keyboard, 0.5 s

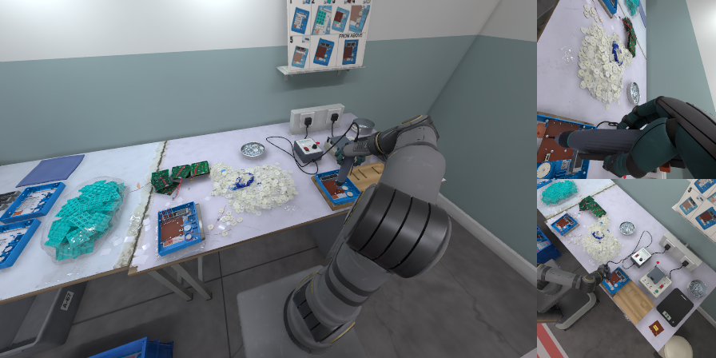R 267 388 467, 17 90 41, -92 0 39, 32, tips 13 14 105, 21 59 106, 5 59 106. Base. Head -17 45. Camera 573, 0 71 71, 100 0 0

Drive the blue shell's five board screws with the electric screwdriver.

> a1 r1 s1 x15
